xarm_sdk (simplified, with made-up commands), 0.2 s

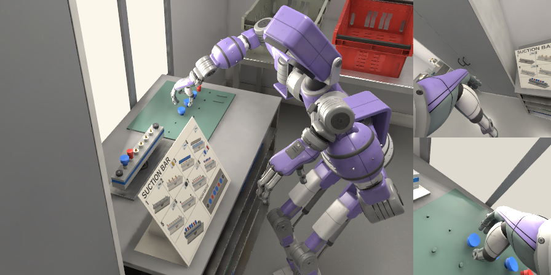R 364 -566 849, 0 0 -100, 73 -68 0, 46, tips 15 16 124, 24 78 126, 6 77 125, -10 40 66. L 434 388 1221, 0 0 -100, -100 0 0, 96, tips 15 12 123, 21 -106 124, 4 -106 125, -13 -107 122. Base. Camera 911 1103 2033, -29 -73 -62, -93 37 0
right.set_servo_cartesian([364.4, -565.9, 849.3, 180.0, 0.1, 46.9])
right.set_gripper_position(409)
right.move_thumb(15.2, 16.2, 124.0)
right.move_index(24.0, 77.5, 125.6)
right.move_middle(6.3, 77.4, 125.4)
right.move_ring(-10.1, 40.2, 65.8)
left.set_servo_cartesian([434.0, 388.1, 1221.2, -179.8, 0.0, -90.1])
left.set_gripper_position(850)
left.move_thumb(15.0, 12.0, 123.1)
left.move_index(21.1, -105.7, 124.2)
left.move_middle(4.0, -106.2, 125.3)
left.move_ring(-12.5, -106.9, 121.5)
base.move(0.0, 0.0, 0.0)

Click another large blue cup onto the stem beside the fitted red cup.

right.set_servo_cartesian([364.7, -565.8, 846.8, 179.9, 0.1, 46.8])
right.set_gripper_position(411)
right.move_thumb(15.2, 16.9, 124.0)
right.move_index(24.0, 77.6, 125.6)
right.move_ring(-10.1, 40.2, 65.9)
left.set_servo_cartesian([433.8, 388.1, 1221.2, -180.0, 0.0, -90.0])
base.move(-0.1, -0.1, 0.0)
